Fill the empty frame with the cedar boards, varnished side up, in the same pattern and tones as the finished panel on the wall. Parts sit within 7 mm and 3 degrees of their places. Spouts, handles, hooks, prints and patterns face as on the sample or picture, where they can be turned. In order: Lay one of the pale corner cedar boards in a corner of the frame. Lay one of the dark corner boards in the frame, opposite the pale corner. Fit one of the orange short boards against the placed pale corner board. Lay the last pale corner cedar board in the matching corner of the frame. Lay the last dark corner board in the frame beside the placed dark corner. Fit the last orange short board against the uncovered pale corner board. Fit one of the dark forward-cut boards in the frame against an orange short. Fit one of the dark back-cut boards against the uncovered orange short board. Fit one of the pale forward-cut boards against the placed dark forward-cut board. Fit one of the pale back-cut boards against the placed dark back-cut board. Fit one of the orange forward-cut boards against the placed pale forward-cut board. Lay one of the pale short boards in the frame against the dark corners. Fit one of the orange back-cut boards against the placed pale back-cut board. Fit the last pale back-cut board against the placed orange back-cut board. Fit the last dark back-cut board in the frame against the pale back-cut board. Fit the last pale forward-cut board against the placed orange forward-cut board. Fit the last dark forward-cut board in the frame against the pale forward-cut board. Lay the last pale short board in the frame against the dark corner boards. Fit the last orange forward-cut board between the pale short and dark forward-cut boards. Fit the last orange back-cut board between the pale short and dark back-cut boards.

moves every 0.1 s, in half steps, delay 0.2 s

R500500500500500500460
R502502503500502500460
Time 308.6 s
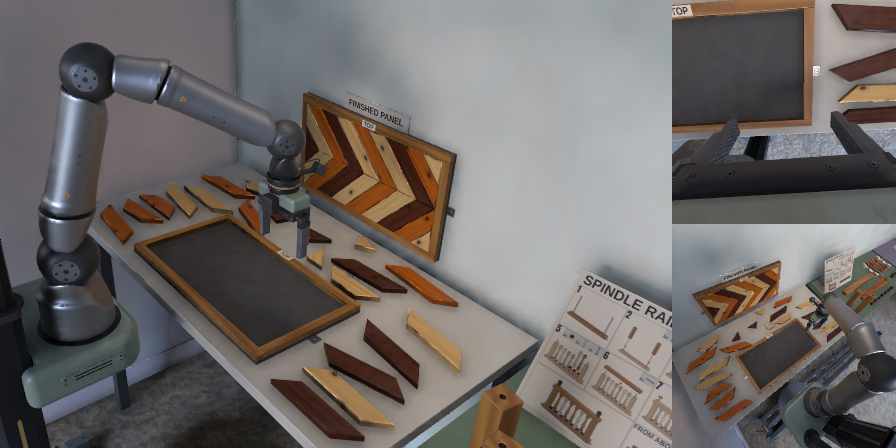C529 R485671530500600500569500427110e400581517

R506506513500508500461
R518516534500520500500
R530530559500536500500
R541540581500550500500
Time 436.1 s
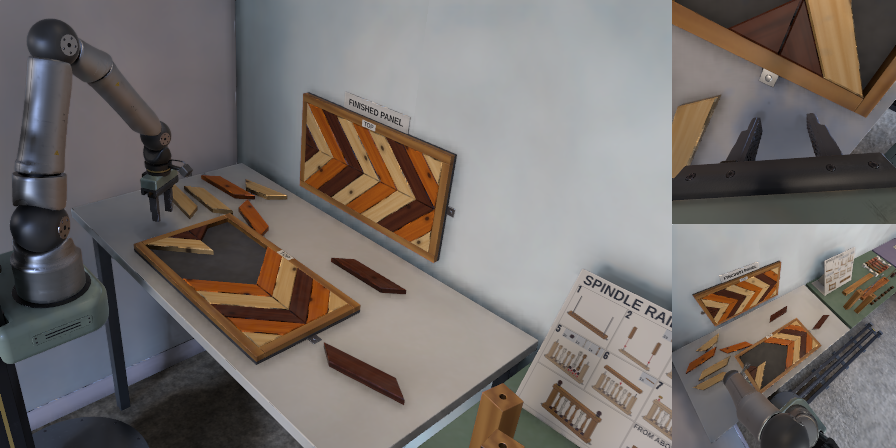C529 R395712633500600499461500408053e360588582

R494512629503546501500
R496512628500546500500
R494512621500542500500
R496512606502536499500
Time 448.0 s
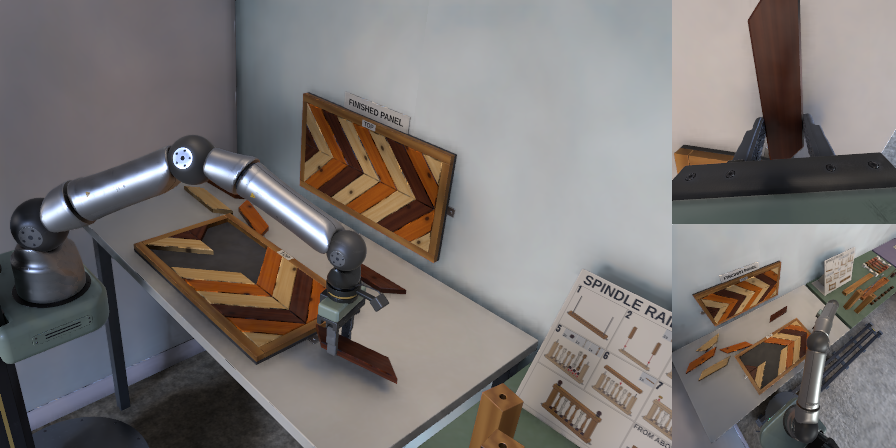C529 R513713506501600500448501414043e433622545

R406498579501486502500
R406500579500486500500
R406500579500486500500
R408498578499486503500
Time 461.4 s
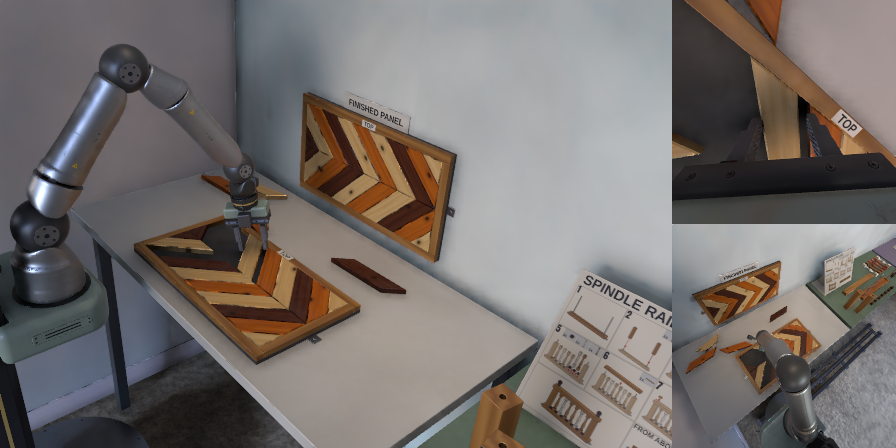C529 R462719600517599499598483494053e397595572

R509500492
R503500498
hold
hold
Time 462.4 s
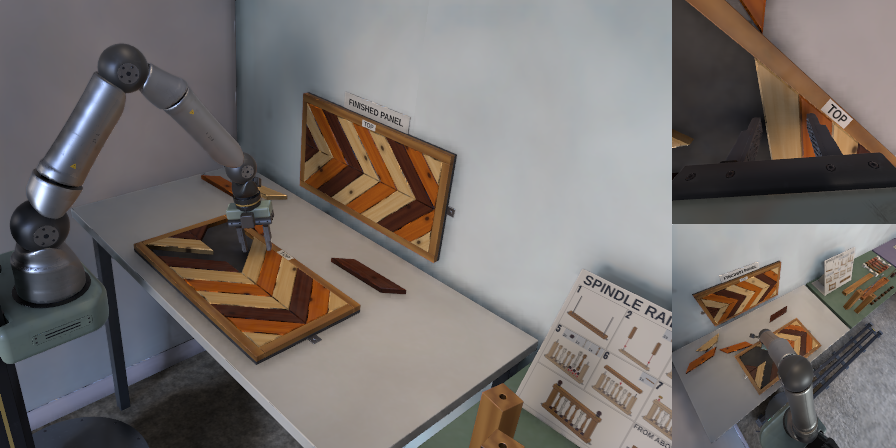C529 R464717598517598499598483494053e397594570

R555478492501480504500
R586484489500468507500
R607492484500462507500
R614496484500460507500
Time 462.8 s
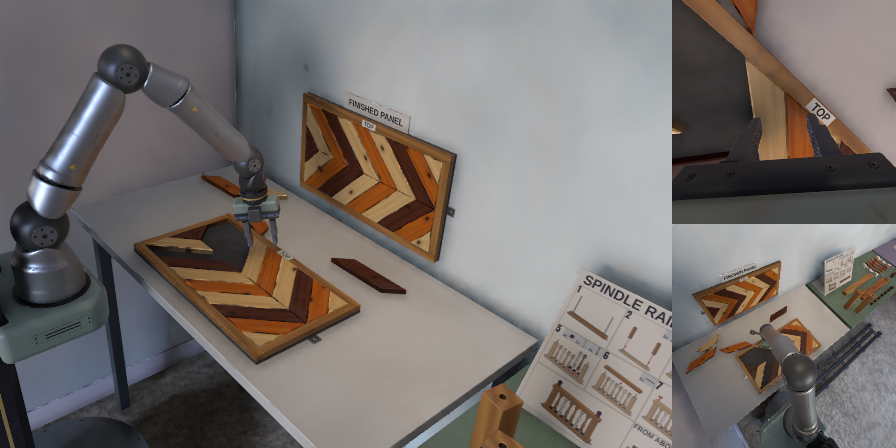C529 R473711597515599501599485506053e404597566

R618498482498458508500
R618502482497458507500
R616504483497458507500
R613506485497460507500
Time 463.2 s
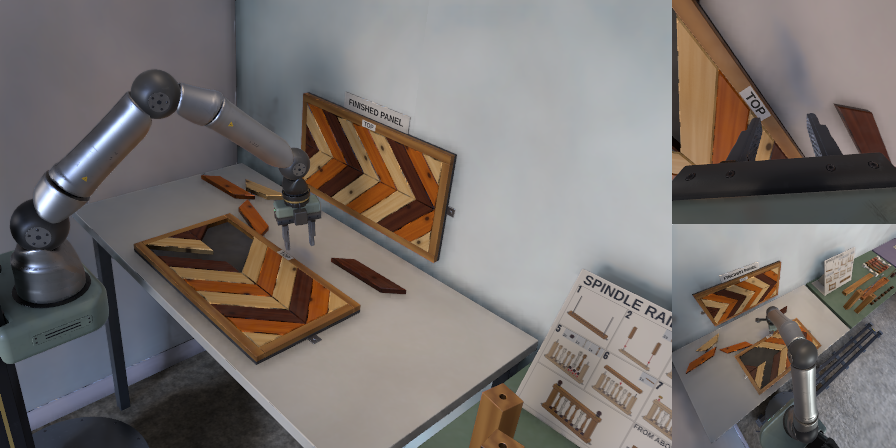C529 R498711594507600503593492536053e422611562

R599512487496466505500
R584514490497470502500
R569516493498476501500
R546518494498484501500
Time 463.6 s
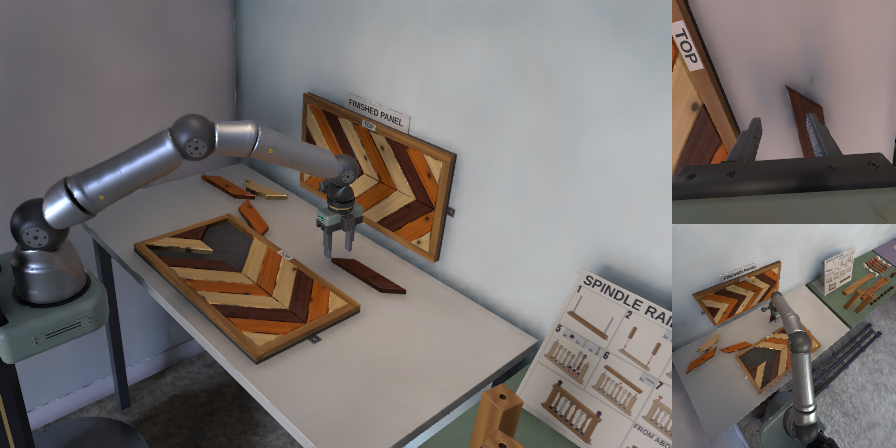C529 R521713591501600501579499561053e439636562

R525520498499492498500
R513522501499496498500
R506524501
R503524501
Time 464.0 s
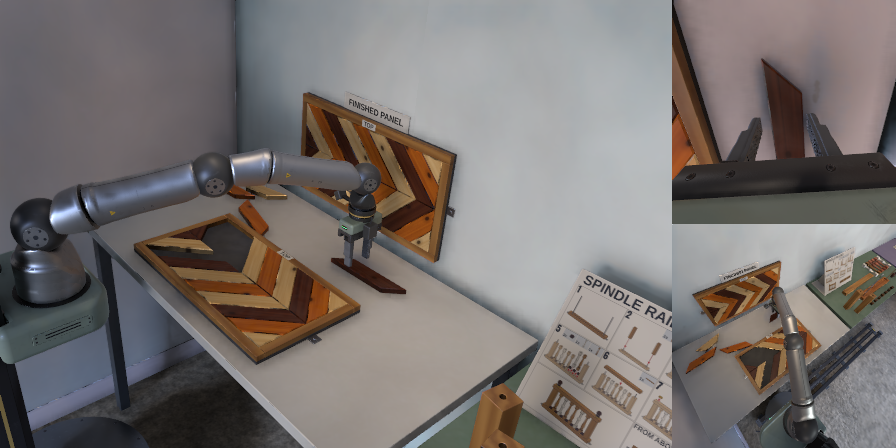C529 R529717590500600500572500569053e443651564

R500520500
R500518500
R500510500
R502504499
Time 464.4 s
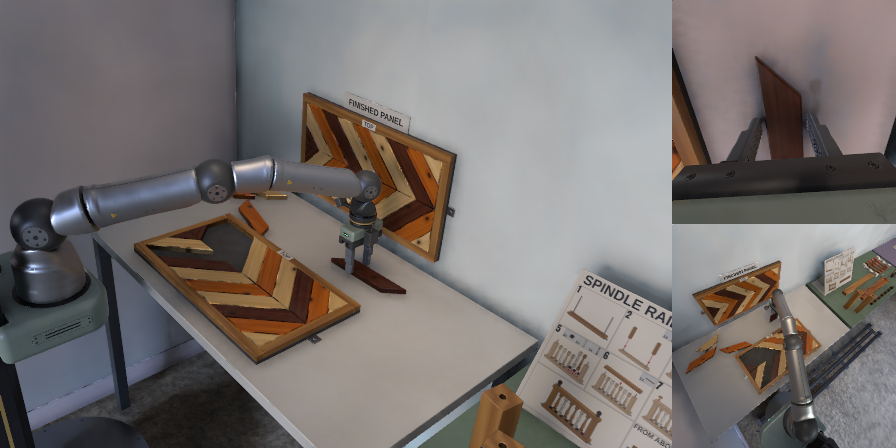C529 R530722590500600500572500570053e444653564

hold
R500500500
hold
R500498500500500500460
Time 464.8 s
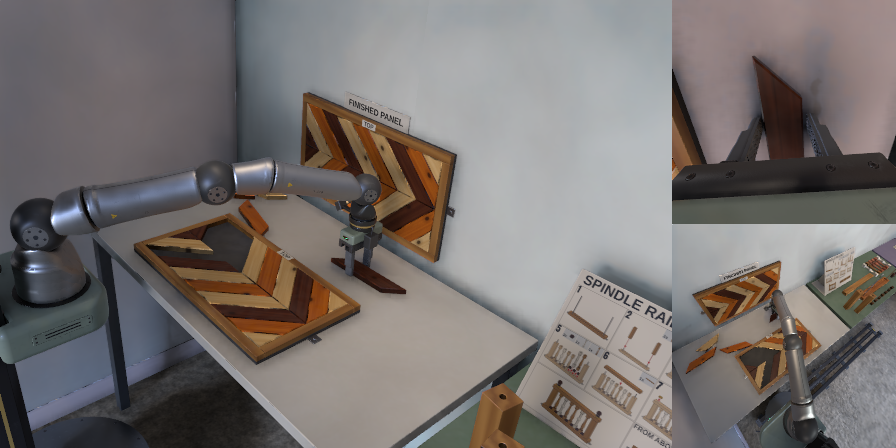C529 R530724590500600500572500570053e444653564

R500500500500500500460
R500500500500500500490
R500500500500500500490
R500496500500500500490
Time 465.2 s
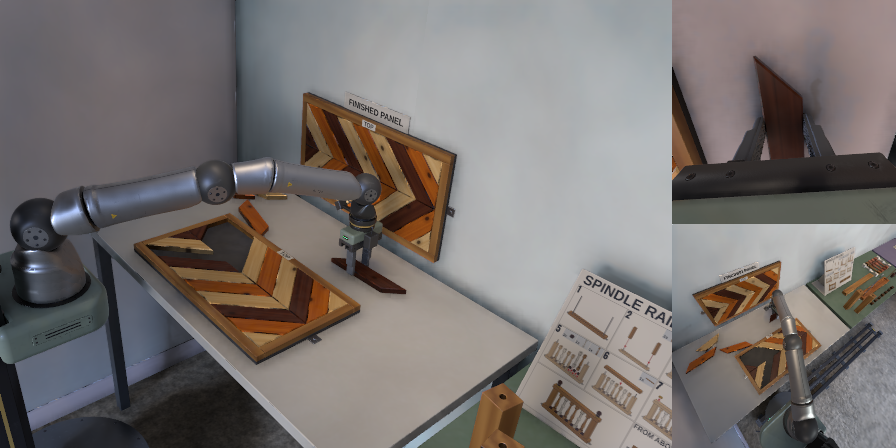C529 R530723590500600500572500570043e444653564

R500484500
R497470502
R488460503500504500500
R472460509500508500500
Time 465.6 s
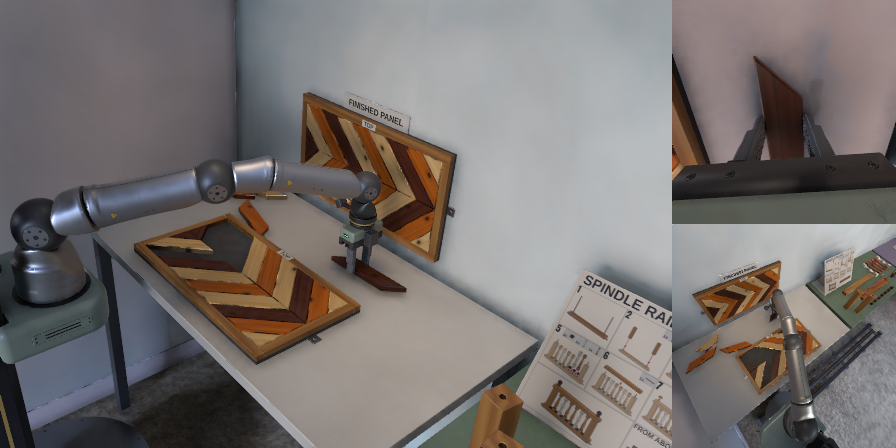C529 R530720590500600500572500570043e444651564

R447466518500516500500
R421474526500522500500
R398482531500526500500
R384488536500532500500e427392517
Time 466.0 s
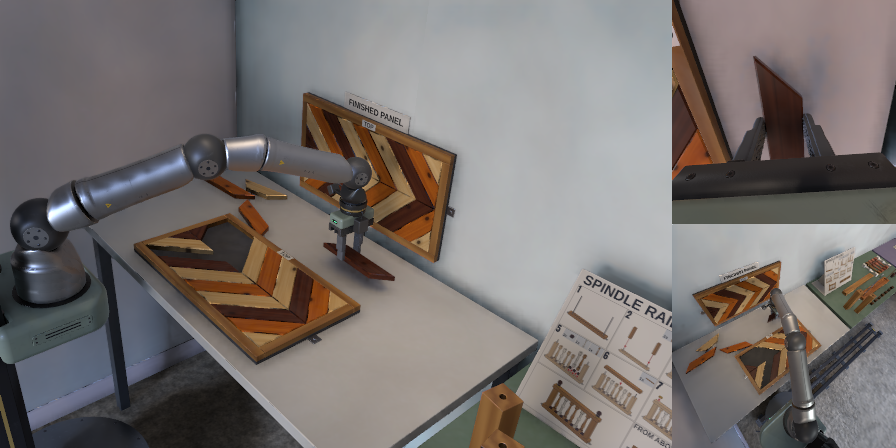C529 R518713594500600500579500561043e436631563

R378496537499534503500e424408524
R376500537499532503500
R377502536499532503500
R378500537498534501500
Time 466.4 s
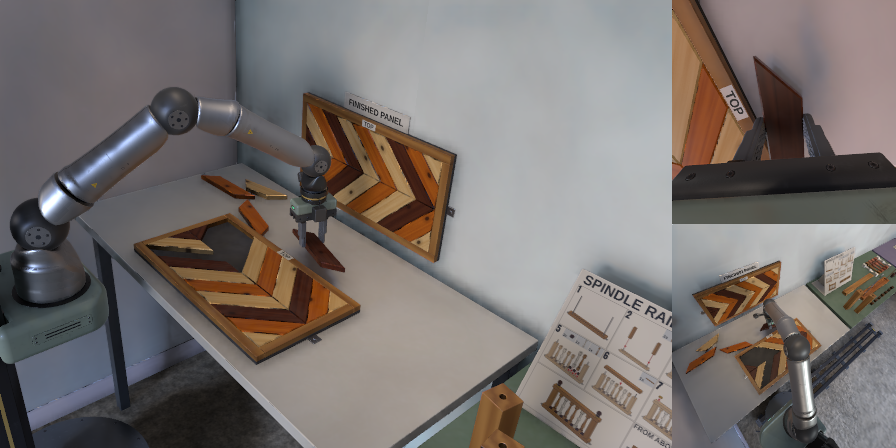C529 R492711601500600500592500539043e420610567

R378502540498534501500
R378506537501532502500
R388510533501530502500
R401514532498528501500
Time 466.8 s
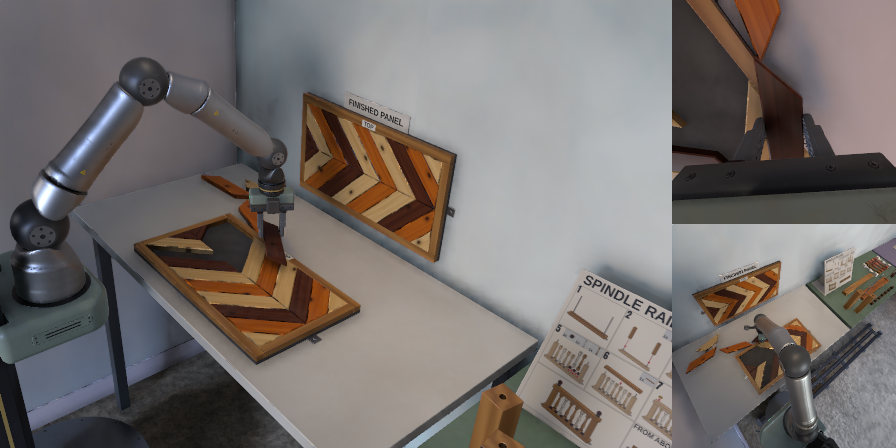C529 R465712609500600500599500515043e404598571

R431516522498520501500
R463514510501510502500
R486508504501504502500
hold
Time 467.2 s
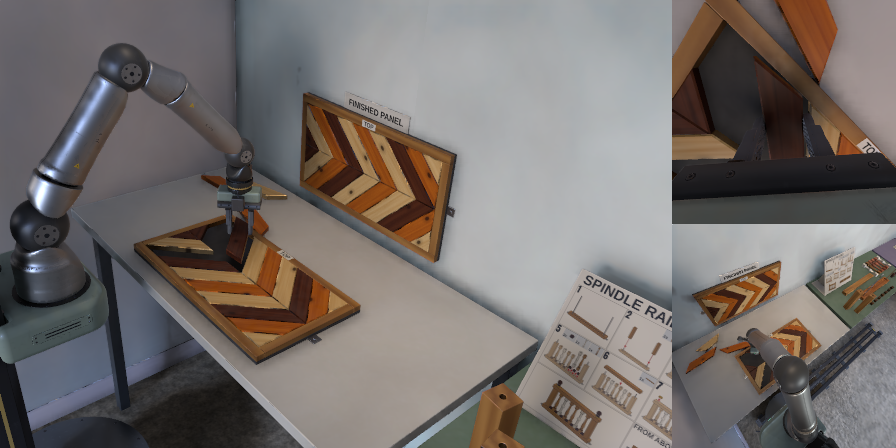C529 R449715614500600500600500499043e396595573

hold
hold
hold
R501512502
R501522502
